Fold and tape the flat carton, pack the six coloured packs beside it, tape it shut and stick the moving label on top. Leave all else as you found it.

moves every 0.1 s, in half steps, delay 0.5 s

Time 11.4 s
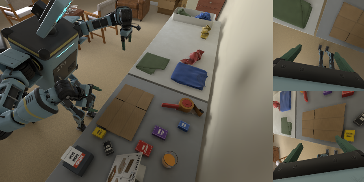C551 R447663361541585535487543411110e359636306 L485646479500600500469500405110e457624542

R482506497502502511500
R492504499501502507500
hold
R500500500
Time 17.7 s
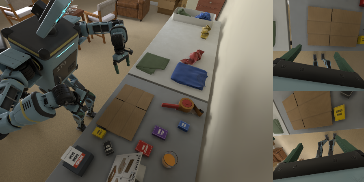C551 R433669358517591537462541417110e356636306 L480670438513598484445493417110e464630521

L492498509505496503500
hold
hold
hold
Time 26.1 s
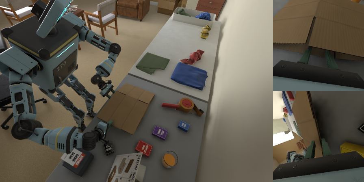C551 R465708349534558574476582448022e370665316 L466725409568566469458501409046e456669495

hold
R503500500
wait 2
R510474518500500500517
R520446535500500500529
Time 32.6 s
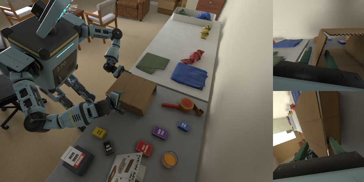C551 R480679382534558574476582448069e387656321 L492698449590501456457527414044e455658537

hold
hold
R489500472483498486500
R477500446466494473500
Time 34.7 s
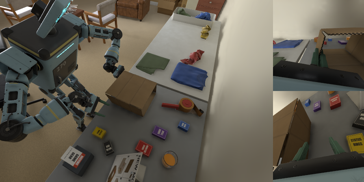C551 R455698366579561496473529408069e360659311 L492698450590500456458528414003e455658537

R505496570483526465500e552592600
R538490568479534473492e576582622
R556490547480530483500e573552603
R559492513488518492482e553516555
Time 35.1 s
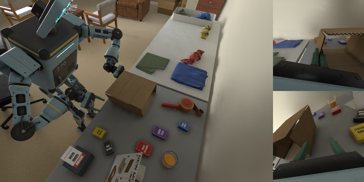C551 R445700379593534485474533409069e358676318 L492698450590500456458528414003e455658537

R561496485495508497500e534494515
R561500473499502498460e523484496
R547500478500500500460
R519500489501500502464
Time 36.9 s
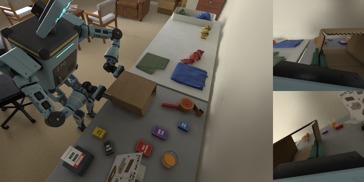C551 R460698391590500456457527414003e379694345 L492698450590500457459527413003e455658537

R510424502495492534500 L511406491496496535500e502424514
R510428502495490534500 L512412490493496535500e500428503
R507432502495490534500 L511416488493494535500e500428500
R505444503496490530500 L509430489495494531500
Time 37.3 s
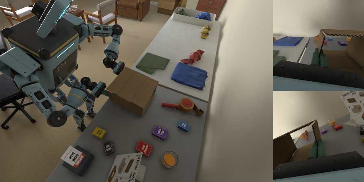C551 R461688391589512456455519413003e385688343 L493687450590512458457519412003e456649541

R504460505497488521500e530452495 L506452489496496522500
R504470507497488515500e531402465 L506466489496498517500
R503476503499492514500e527382458 L505470490497498515500
R503476500499492517500e515410471 L505468488496498517500
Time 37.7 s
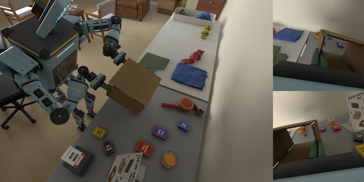C551 R463672391585534459456504410003e395679343 L496667448586534462458505409003e456633544

R503474500500488524500e508438485 L509464487497494524500
R501466502499484530500e509432489 L514456483496490530500
R501466502499482533500e505422485 L516460481495488534500
R501472502500480534500e500420484 L516468481495488534500
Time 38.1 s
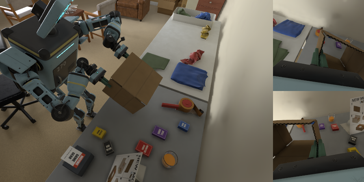C551 R463663391579548463461494408003e403666342 L498656447580548466464495407003e456623542

R501478502500480534500e494422484 L514474480496486532500
R500482503502480533500e491426487 L516480478496484532500
R500484503503478531500e489432491 L517484477498484531500
R500488503505478533500e488436492 L514492477499482533500
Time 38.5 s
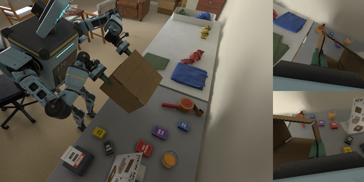C551 R464657390572561466468486406003e406648338 L501649445573562470471488405003e457616538

R498492501506478532500e489452494 L514498477499482533500
R499494498506480529500e494472500 L512504477499484530500
R505496490512494524500 L504514480505498524500
R511498482517510520500 L495520485511514519500
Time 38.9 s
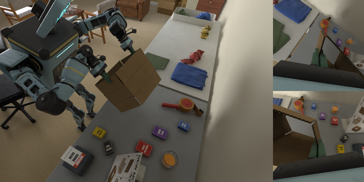C551 R464653390558577473484478404003e406632335 L504643442558578476486481403003e459611530

R517504474521518519500e497498497 L488528486514524519500
R519506473520522517500e493486495 L485528486513526518500
R519510473519524516500e501494502 L483532486513526518500
R519516473517526517500e507508505 L481534487513528518500
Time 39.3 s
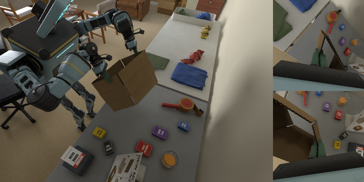C551 R464651389541589481502478402003e404621334 L508643439540590485504482402003e461610518

R520522475517526517500e508514506 L478536487511528519500
R519526476516524518500 L478538487509526519500
R519536476514524519500 L477546486508526522500
R517544477514522519500 L478550487508524522500
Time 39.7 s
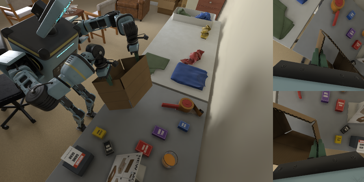C551 R467652383525596488492490401003e404620334 L507649437525596491493492401003e462611510

R512530487509514511500 L485530489505514515500
L493510492500506506500
hold
hold
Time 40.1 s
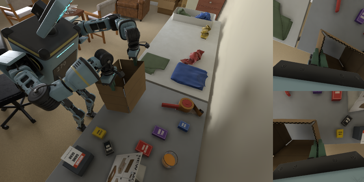C551 R471656377510599494473497404003e405622335 L503656435510599497474500403003e463614503

B500501500
B500505498
B501513494
B501521491
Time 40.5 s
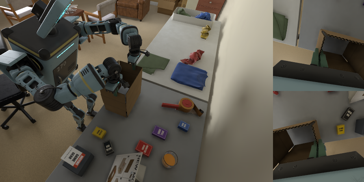C551 R473662373499600498463498407003e407625337 L500663433501600502463502407003e463618499

B502526489
B502526489
B501523490
B501515493
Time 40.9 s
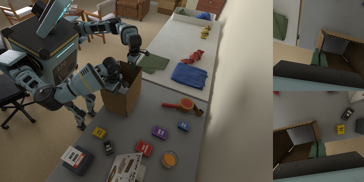C551 R473662373499600498462498407003e407625338 L500663434501600502463502407003e463618499

hold
hold
hold
hold
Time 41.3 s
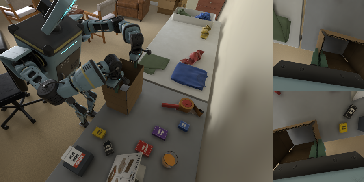C551 R474662380499600498460498409003e408625345 L504663439501600502460502408003e469618505

hold
hold
hold
hold
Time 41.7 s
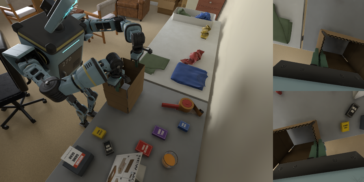C551 R475662382499600498459498409003e408625348 L505663441501600502459502409003e471618507

R498508504504498499500 L493506495497500503500
R497516505506498498500 L490512495495500504500
R495520504 L489516494
R497518505 L488514492494502502500
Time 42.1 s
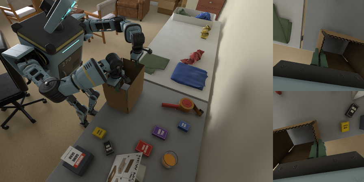C551 R475662381499600498459498409003e408625348 L505663440501600502459502409003e471618507

R498510507505498496500 L491510492
hold
hold
hold
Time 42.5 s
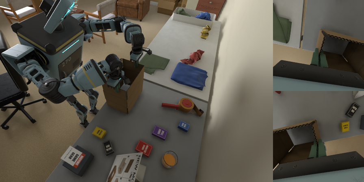C551 R474664381499600499459499409003e407626347 L504665440500600502459502409003e471619508

R501506504505498496533 L495498488494500502533
R502502506505498496540 L496490490491502502540
R498496513509498495540 L503458497486512499540
R492488518510500494540 L511428509480524496540
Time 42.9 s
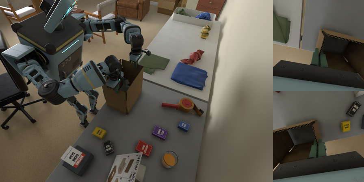C551 R473665381500600500458500409003e407627346 L503667441500600501459501409003e471620509

R490488519510500494534 L513436512478530493528
R493490517509500495525 L515464514478530493520
R496494511507500499500 L517486514478530493500
R497494508504500499505 L519494516478530493506e502508548
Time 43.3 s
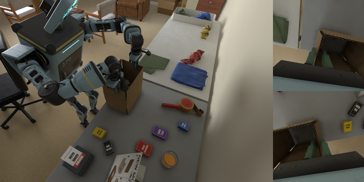C551 R474666382501600502459502409028e406628346 L503665439500600498457498410030e471620509

R497494508504500499500 L516498515479530491500e501514547
R497492508506500498506 L514498517479530491507e500520545
R497492508 L514500517478528493500
R497492508503500497505 L516498515478528493506
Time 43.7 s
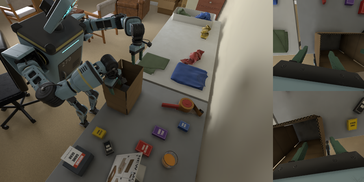C551 R472663386505599509459510409075e404629344 L506653442503598482438488422071e471618517

R495496510506500498500 L516502515479530491500
R497494508506500498505 L515498514479530491505
R497494508504500499500 L512498514478530493500
R497492508504500499504 L510502512478530493504
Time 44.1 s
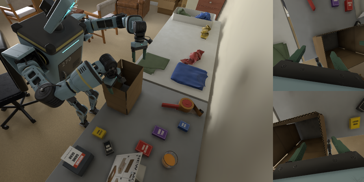C551 R471662388506599513459514410086e404629343 L509653445503594466421481441084e472621527

R497494508504500499500 L509504508479528491500
R497494508503500497503 L507504505479528491504
R497494508503500497500 L504504502478530493500
R497494508504500499500 L503506500478530493500
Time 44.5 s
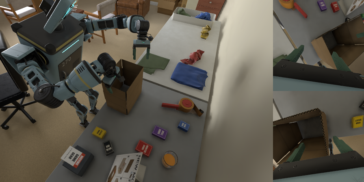C551 R470660390507598516460518410096e403629342 L513653448499587451409479464095e471627535

R497494508504500499500 L502510496479530491500
R497494505504500499504 L499512493479530491504
R497494505504498499500 L498510491478530493500e502518490
R497496505504498499500 L498510491478530493500
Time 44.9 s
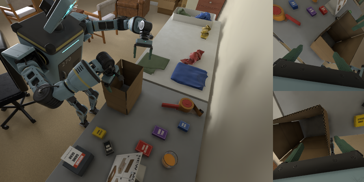C551 R469659391509598518460520411103e402629342 L514654450492578438403481488103e471633539

R497496508503500497500 L498510491479530491500
R497494508503500497503 L498512491481528493503
R499496508504500499500 L494516487483524493500
R501498510 L489524478488518495500
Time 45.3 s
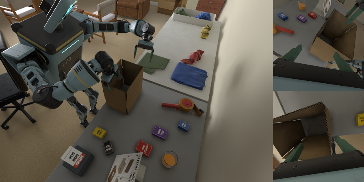C551 R469658393510597522460524411107e402630341 L514656449481569430402487513107e471639538

R503502513502500499500 L483530465493510498500
R507502518502500499500 L479534457497502500500
R512502529506500498500 L478526453
R518502542512500495500 L479516455
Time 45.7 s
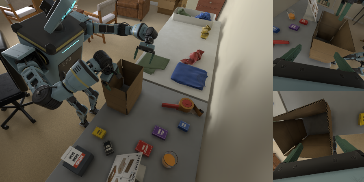C551 R468656394511596524461527412110e401630341 L514658447469559425407496536110e471643534

R523510548515500493500e513512512 L482516458
R523518548516500491500e513516512 L482522460
R521526545516500494500 L484528463
R518536542516500494500 L485534468
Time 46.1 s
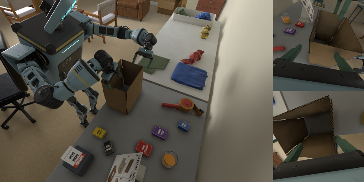C551 R469657398512596526461529412110e402631342 L510664439465556425409500541110e471648529

R517544535513500494500 L489542475e498514491
R512546526 L493544482
R509540519494500502500 L498534491
R506534513481500509500
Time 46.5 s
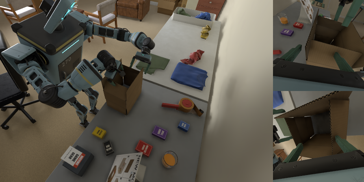C551 R473659407516592535463539416110e405633345 L506667431465556425409499542110e471650525

R504530510474500512500
R505528509472500514500
R504528507472500514500
R502526506474500512500
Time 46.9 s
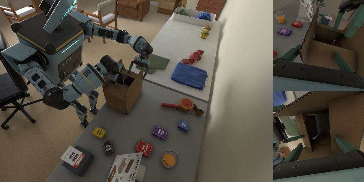C551 R476667414519589541464545418110e406639346 L503675426465555425409499542110e471653523

R504526505474500512500
R503522503475502511500 L506500500500500497480
R501514502485502507500 L515478503
L527452501500500500460
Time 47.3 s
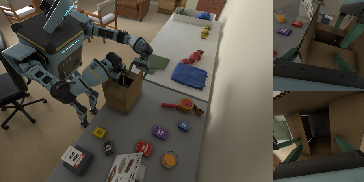C551 R477673416510597521461524411110e413636354 L504675426465556425409499541110e470654522

L542456490500500500460
L549474484500500500460
L534490487
L512498495502498499460
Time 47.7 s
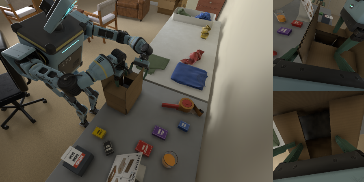C551 R477677417502600503459503409110e418633364 L504675426465556425409499542110e470654522

L503500500502498499460
L501500502500500500460
L500502500500500500460
L500502500500500500460
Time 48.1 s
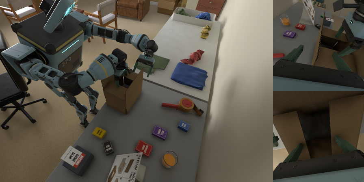C551 R477678417501600502459502409110e419633365 L513667424465556425409499542092e472647513

hold
hold
hold
hold
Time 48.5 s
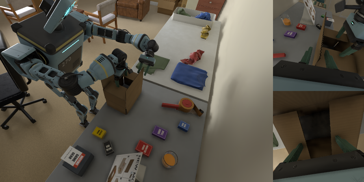C551 R477678417501600502459503409110e419633365 L513667424465556425409499542034e472646511

hold
L498500501494496487500
L493502504486496472500
L490502506484496466500e498526574
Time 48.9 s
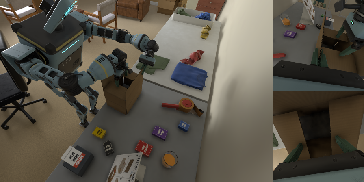C551 R477678417501600502459503409110e419633365 L513667424465556425409499542003e472646511

L488502505484496466500
L490504504484496466500
L489506502484496466500
L489506502483496465500
L490506504483496465500
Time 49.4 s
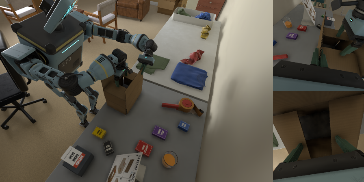C551 R478678417501600502459503409110e419633365 L512667425470556423410510542003e471649517

L490508504483496465500
L491510502483496465500e483524541
L493514501481496463500e482528540
Re500492500 L491512502481498463500e479530534
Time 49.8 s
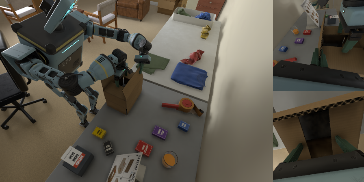C551 R477678417501600502459502409110e419633365 L509668426484552416415535539003e470654529

L490512504481500466500e478532530
L491510505481500466500
L493514504483500465500
L495514504483500465500
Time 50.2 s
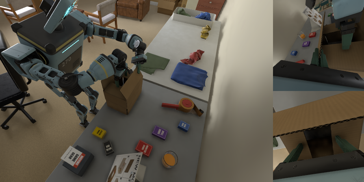C551 R477678417501600502459502409110e419633365 L507669427496546411426559533003e467659538

L495514504482500468500
R500494500500500500492 L495514504484498469500
R496458498 L497508503489498481500
R492416497500500500491
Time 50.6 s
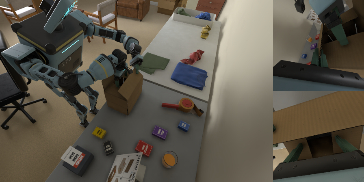C551 R477678417501600502459502409110e419632365 L505672428507534406444579524003e463665545

R488398495
R483400496500500500489e494444500
R470418502e486436493
R450444512500500500486e479446481
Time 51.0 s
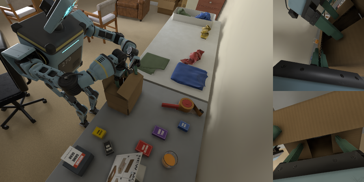C551 R477678416501600502459502409103e419632365 L503674429515521403465592515003e458672548

R427468523e476466473 L499498498497500497500
R412498526500500503490e475476468
R417510527e476478473
R435524522
